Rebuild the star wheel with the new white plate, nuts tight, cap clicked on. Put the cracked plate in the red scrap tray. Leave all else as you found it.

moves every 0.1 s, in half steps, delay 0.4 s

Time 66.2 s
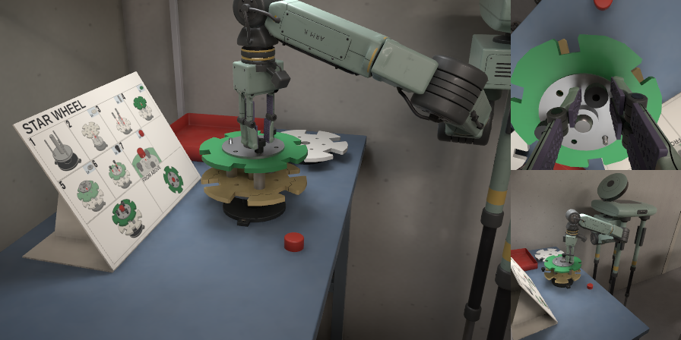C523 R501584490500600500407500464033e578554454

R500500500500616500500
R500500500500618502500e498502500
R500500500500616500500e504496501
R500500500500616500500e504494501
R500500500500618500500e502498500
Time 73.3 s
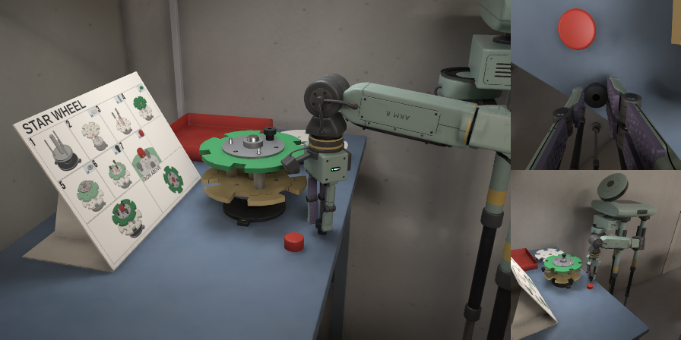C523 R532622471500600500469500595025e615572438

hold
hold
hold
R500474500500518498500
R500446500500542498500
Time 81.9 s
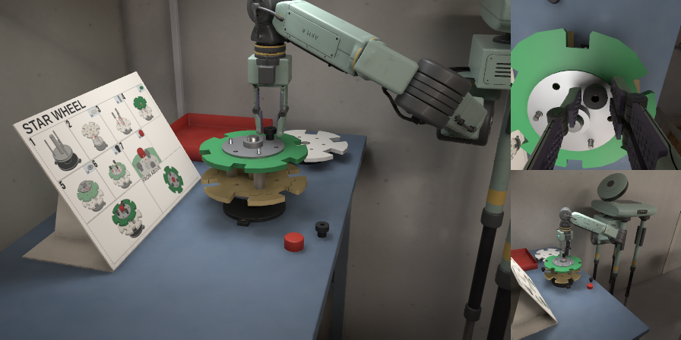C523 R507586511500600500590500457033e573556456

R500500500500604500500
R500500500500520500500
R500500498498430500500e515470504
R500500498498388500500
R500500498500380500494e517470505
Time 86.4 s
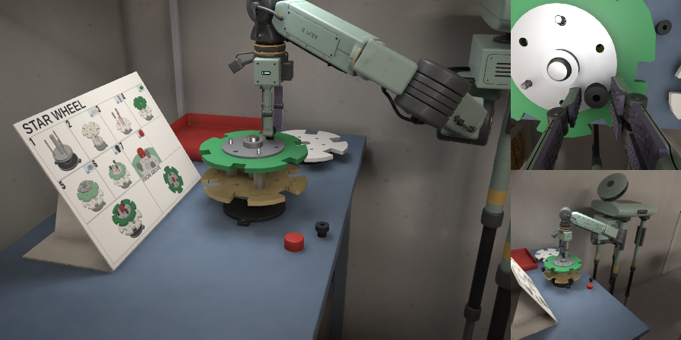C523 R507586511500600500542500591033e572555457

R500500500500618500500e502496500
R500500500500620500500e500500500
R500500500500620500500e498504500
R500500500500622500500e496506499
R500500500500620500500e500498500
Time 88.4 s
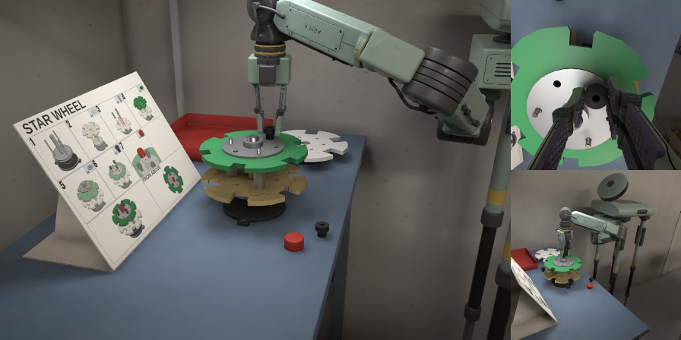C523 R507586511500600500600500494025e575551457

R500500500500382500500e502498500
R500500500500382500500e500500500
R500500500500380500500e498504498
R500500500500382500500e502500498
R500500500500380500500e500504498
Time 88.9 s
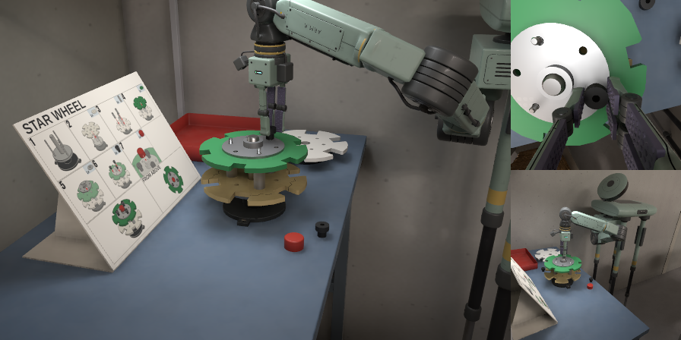C523 R507586511500600500537500593025e575550458

R500500500500380500500e500500500
R500500500500380502500e502500498
R500500498500382502500e500502498
R500500498500378500500e500500500
R500500498500382500500e502498500
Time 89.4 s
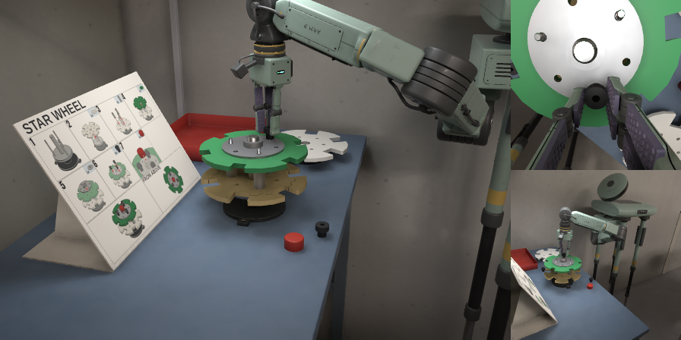C523 R507586511500600500432500573025e575551457

R500500498500382500500e502498500
R500500498500398500510e500504498
R500500498500480500508e489524494
R500500500500568500500
R500500500500610500500e490516498
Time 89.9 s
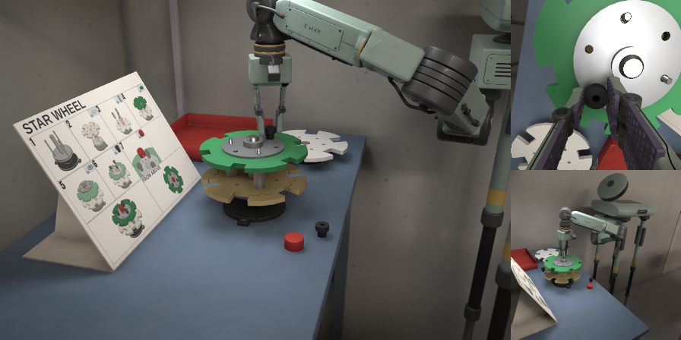C523 R507586511500600500404500471025e575551458

R500500500500618500500
R500500500500616500500e500500500
R500502500500616500500e502496500
R500498500500618502500e502496500
R500500500500616500500e502496500
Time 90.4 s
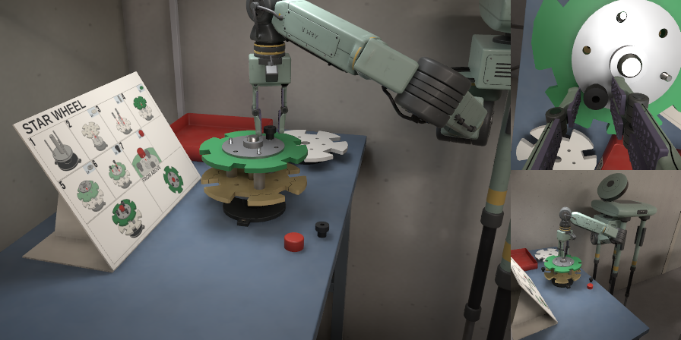C523 R507585511500600500402500520033e572556457

R500500500500618500500e500500500
R500500500500618500500e502496500
R500500500500620500500
R500500500500616500500e500500500
R500502500500616500500e502498500
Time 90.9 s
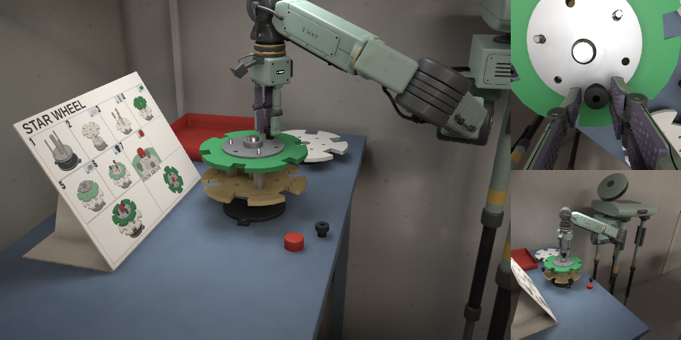C523 R507586511500600500473500596033e572555457

R500498500500620500500e504494501
R500500500500618500500e502498500
R500500500500618500500e500500500
R500500500500616500500e502496500
R500500500500618500500e498504500
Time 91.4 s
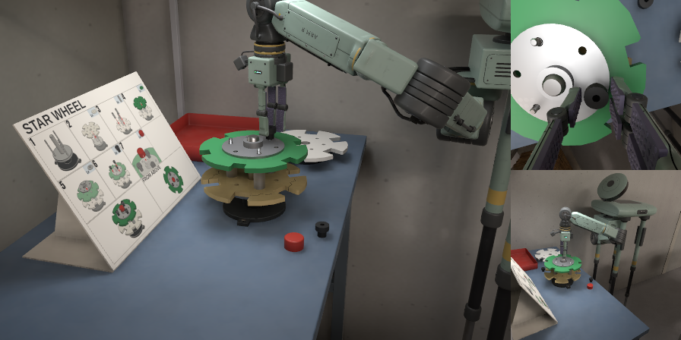C523 R507586511500600500567500575033e572556457

R500500500500616500500e500502500
R500500500500618500500e498504500
R500500500500618500500e502496500
R500500500500618500500e500498500
R500500500500616500500e500498500
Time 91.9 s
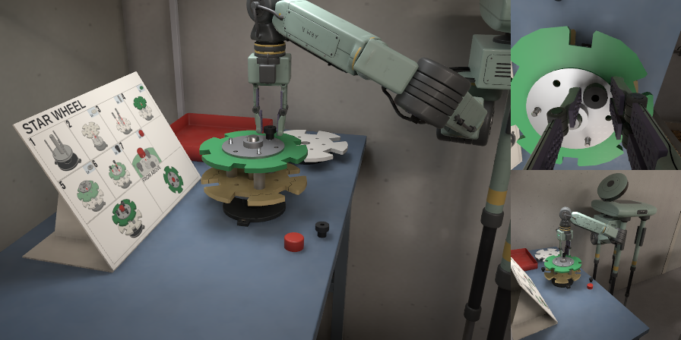C523 R507586511500600500593500464033e572556457

R500500500500618500486e496506499
R500500500500618500500e498504500
R500500500500608500500
R500500500500566500500
R500500498500526500500
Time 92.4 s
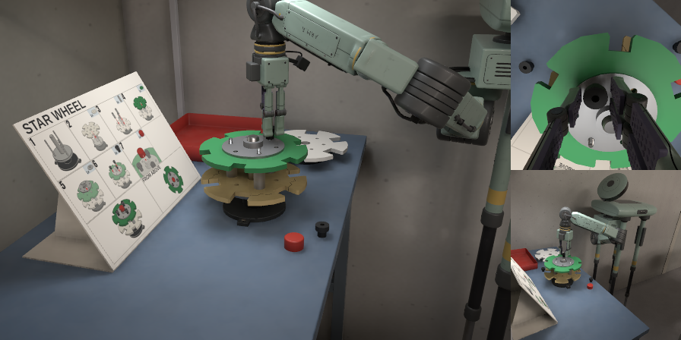C523 R507586511500600500508500400033e572556456

hold
hold
hold
hold
R500500500498450500500e514474502
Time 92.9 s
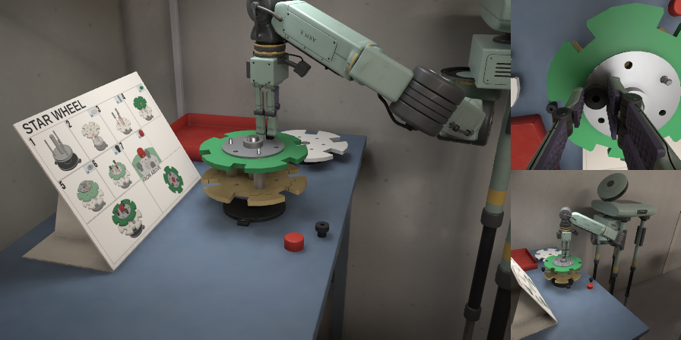C523 R507586511500600501457500410025e571559456

R500500500498400500500
R500500498500382500500
R500500498500382500500e515474504
R500500498500382500500e508486503
R500500498500384500500e502498500
R500500498500380500500e500498502
R500500498500380500500e502498500
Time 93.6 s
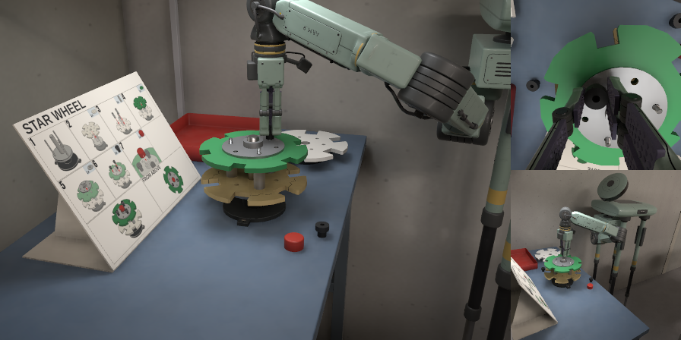C523 R507586511500600500525500403025e575551457

R500500498500382500500e496504499
R500500498500384500500e500500500
R500500498500384500500e500502500
R502500498500382500500e500500500
R502500498500384500500e500500500
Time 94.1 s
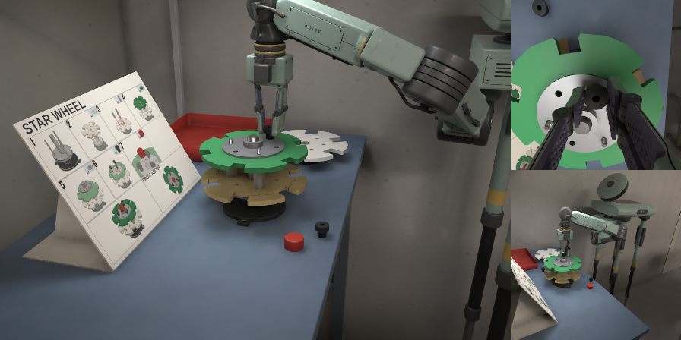C523 R507585511500600500598500479025e575551457

R502500498500382500500e498502500
R502500498500382500500e500500500
R502500498500382500500e498502500
R502500500500384500500e500500500
R502500500500382500500e502498500
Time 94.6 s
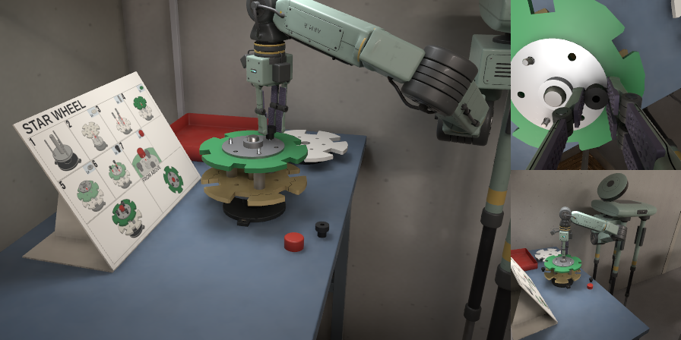C523 R507585511500600500563500578025e575551457

R500500500500384500500e500500500
R500500500500384500500e502498500
R500500500500382500500e500502498
R500500500500380500500e500502498
R500500500500382500500e500502498
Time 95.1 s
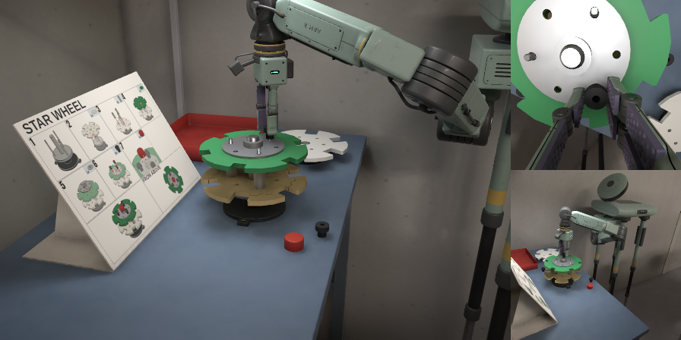C523 R507585511500600500468500595025e575551458

R500500500500384500500e504496501
R500500500500382500500e502498500
R500500500500398500510e500502498
R500500500500480500508
R500500500500568500500
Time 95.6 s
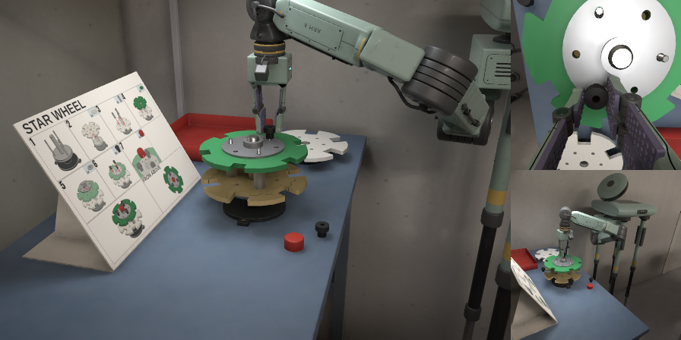C523 R507585511500600500400500503025e575550458

R500500500500610500500
R500500500500618500500e490518498
R500500500500616500500e504496501
R500500500500616500500e502498500
R500500498500616500500e502496500
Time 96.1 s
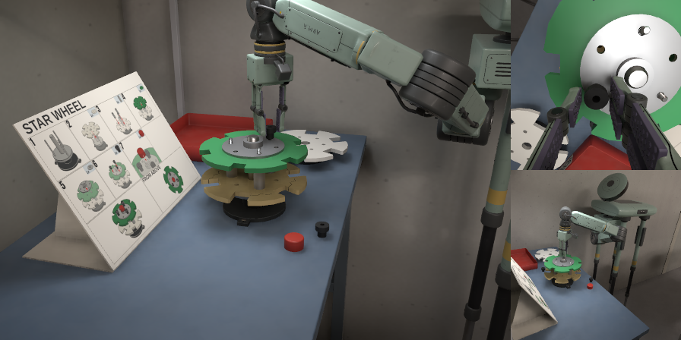C523 R507585511500600500401500487033e572555457

R500500500500616500500
R500500500500620502500e498502500
R500502500500620500500e502498500
R500500500500616500500e502496500
R500500500500616500500e502496500
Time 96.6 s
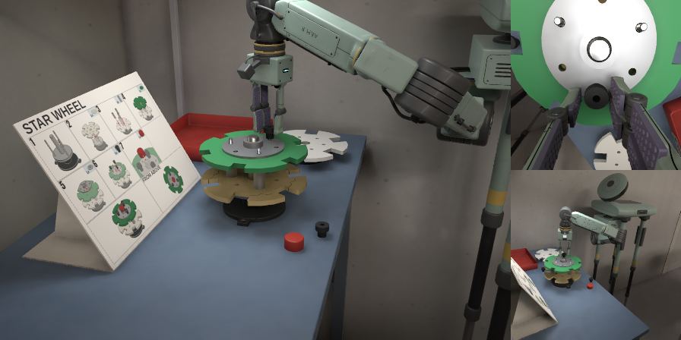C523 R507585511501600500443500582033e572556457

R500500500500618500500e500500500
R500500500500618500500e502496500
R500500500500620500500e500500500
R500500500500618500500e502498500
R500500500500620500500e496508499
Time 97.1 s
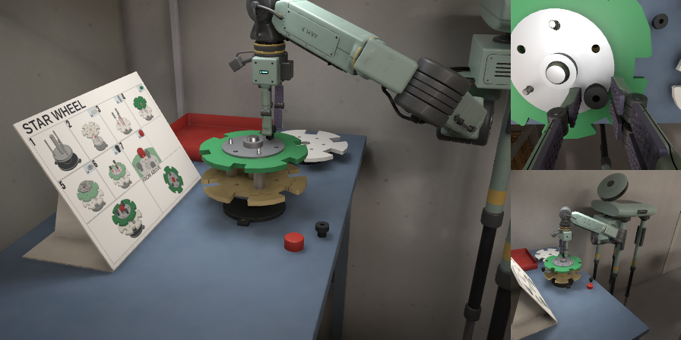C523 R507585511500600500549500587033e572555457

R500498500500620500500e498502500
R500500500500620500500e500498500
R500500500500616500500e500500500
R500500500500620500500e502496500
R500500500500620500500e500502500
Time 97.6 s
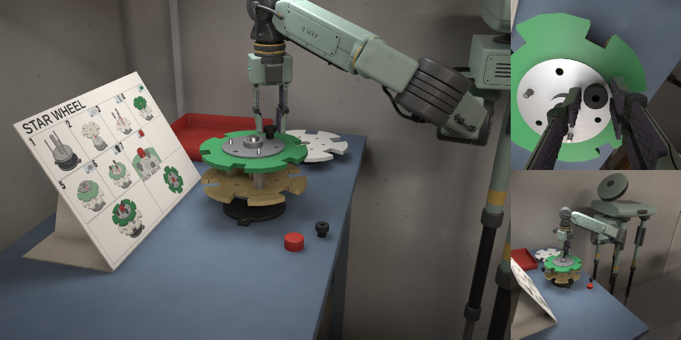C523 R507585511500600500600500494033e572556457

R500500500500616500500e502498500
R500500500500618500486e494510499
R500500500500618500500e496504499
R500502500500602500500e498502500
R500500500498520500500
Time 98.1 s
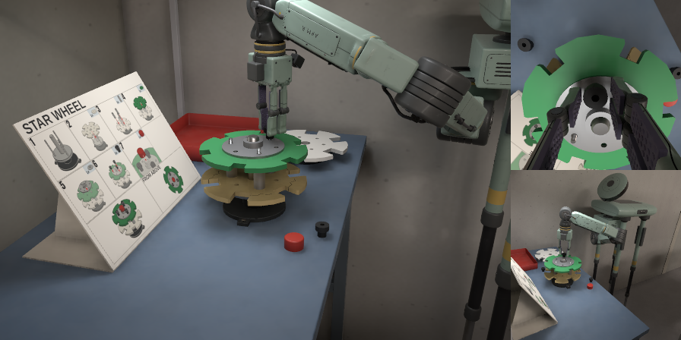C523 R507585511500600500539500408033e572555457

R500500498498432500500
R500500498500390500500
R500500498500382500500e517472505
R500500498498382500500e506492503
R500500498500382500500e500500500
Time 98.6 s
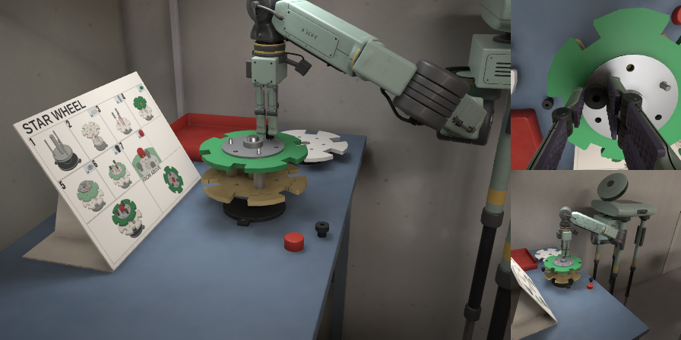C523 R507585511500600500480500402025e573554457

R500500498500380500500e498504498
R502500498500382500500e502496500
R502500498500384500500e500500500
R502500498500384500500e498502500
R502500498500382500500e500500500
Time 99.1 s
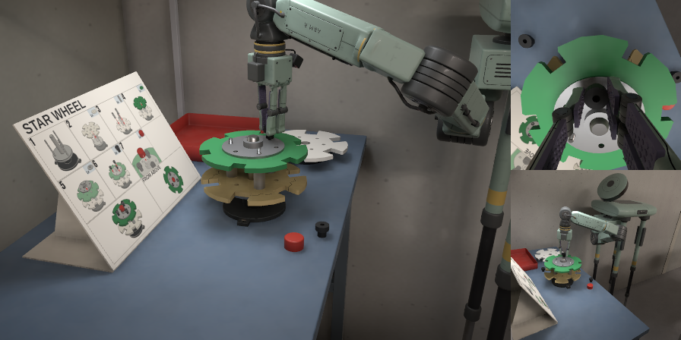C523 R507585511500600500579500438025e575551457

R502500498500382500500e498502500
R502500500500382500500e500500500
R502500500500380500500e500500500
R502500500500382500500e502498500
R500500500500380500500e502498500
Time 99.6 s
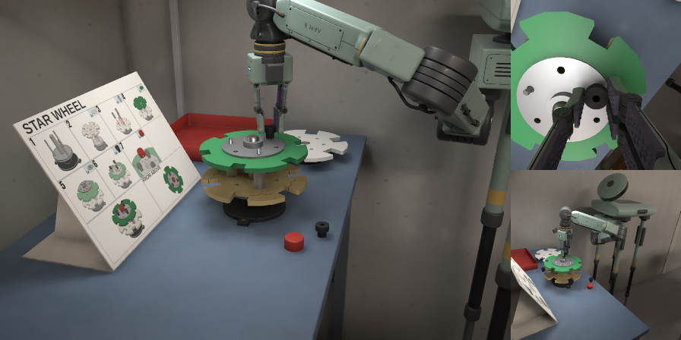C523 R507585511500600500591500542025e575551457

R500500500500380500500e496506499
R500500500500382500500e502498500
R500500500500382500500e500500500
R500500500500384500500e498506498
R500500500500380500500e500500500
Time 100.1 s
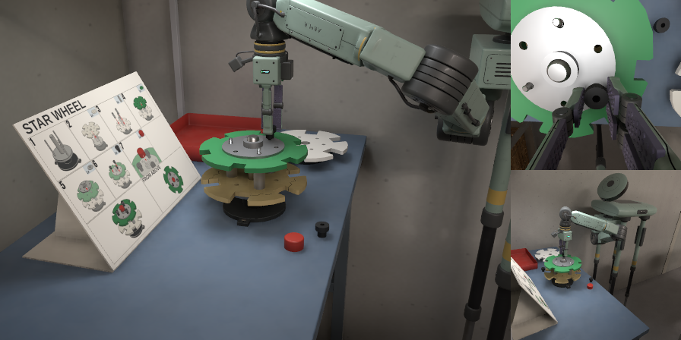C523 R507585511500600500514500599025e575550458

R500500500500382500500e500500500
R500498500500382500500e502498500
R500496500500382500500e502496500
R500496500500384500500e502496500
R500496500500392500500e500502500
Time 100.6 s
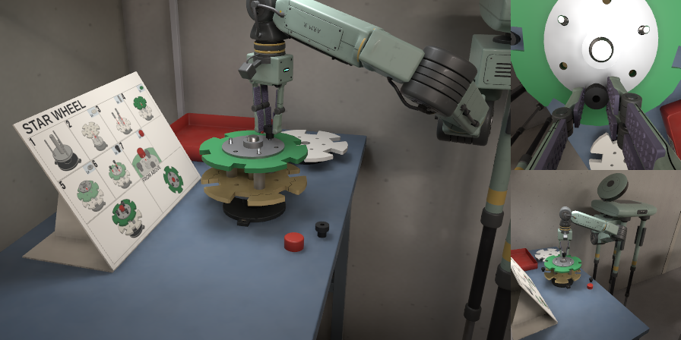C523 R507585511500600500411500546025e575551458

R500498500500430500500
R500498500500476500500
hold
hold
R504474501500524500500
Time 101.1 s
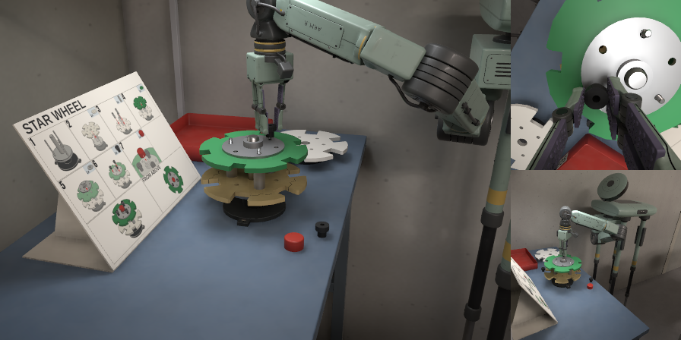C523 R507584511500600500415500447025e575550458

R512452502500550500500e491502505
R532456505500568500500e497510495
R553476510498582500500e516504486
R569500513498594500500e530508478
R579520514500604500500e541512472
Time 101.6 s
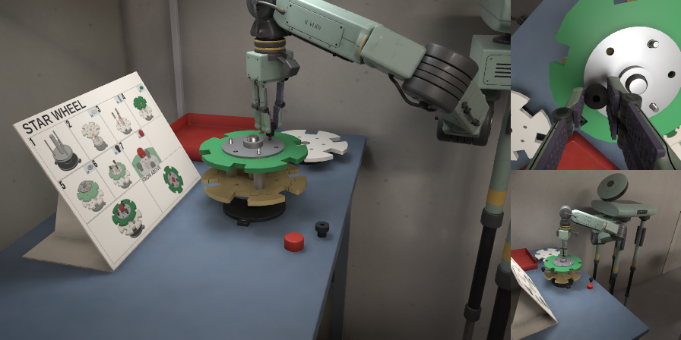C523 R508580511500600500411500454025e575550458

R575536514500606498500e543516470
R569548513501608496500e535524471
R561562512501608496500e529532472
R551572510500608498500e528530476
R539578508500608498500e530524478
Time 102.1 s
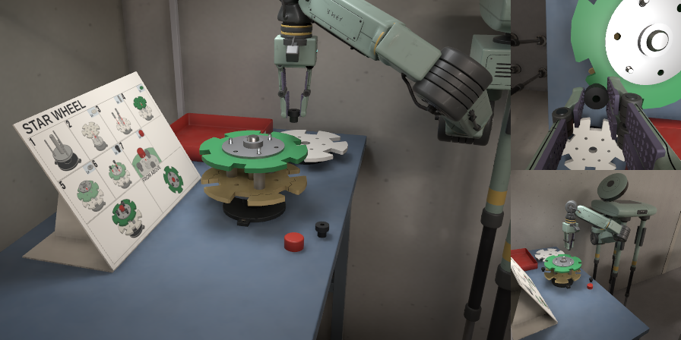C523 R524579514499600500407499537025e583553452

R530582505500610498500e523528481
R522586503500610500500e515536482
R516584502502608500500e511540483
R510582502502606500500e498558486
R506580501500598500500
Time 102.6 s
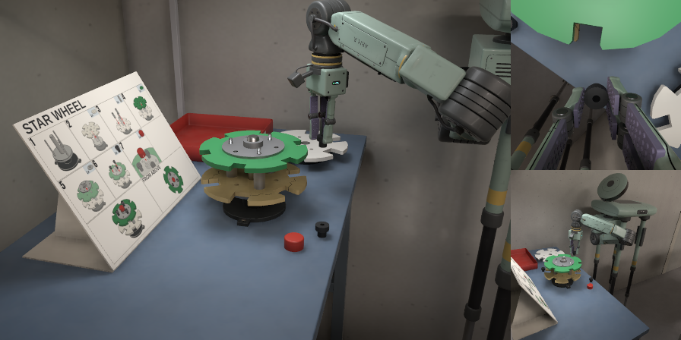C523 R538595517500600500472500596025e589558447

R502560500500564500500
R500534500500524500500
R500516500
R500508500500500500510
R500502500
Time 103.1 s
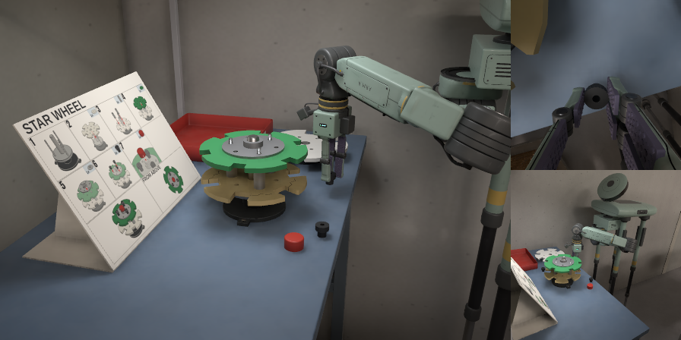C523 R542620517500600500570500571025e590575442

hold
hold
hold
hold
R500468500500508500500e504474503
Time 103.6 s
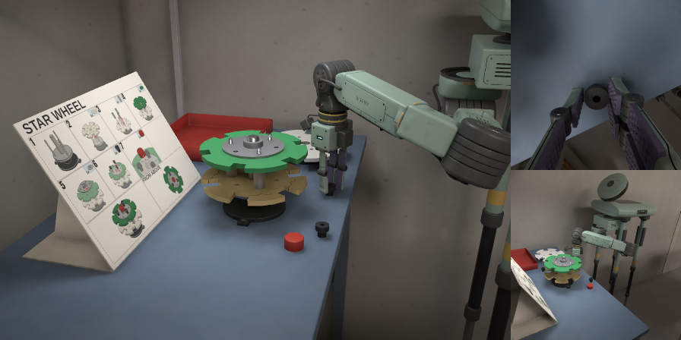C523 R541623517500600500573500568035e590577442

R500432500500516500504e511438508
R498402498500530500500e514422514
R494384497500542500507e513420520
R481380495500548500500e495440521
R463384488500548500503
R437402478500548498500e465460529
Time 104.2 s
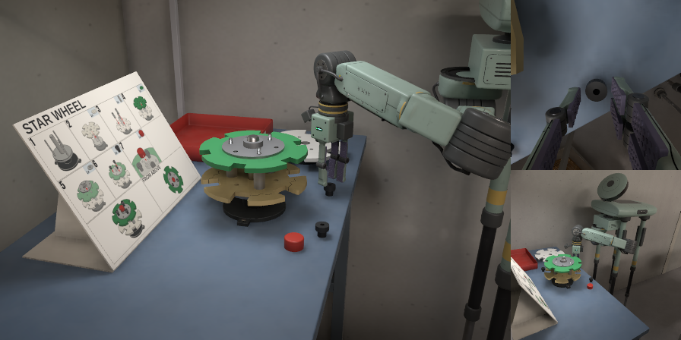C523 R541613517500600500579500561037e592566444

R414428470498548498503e461464532
R396454465498548500500e442488531
R387478462500548500503e446488532
R383498459500548502500e449494530
R389510460497544504500
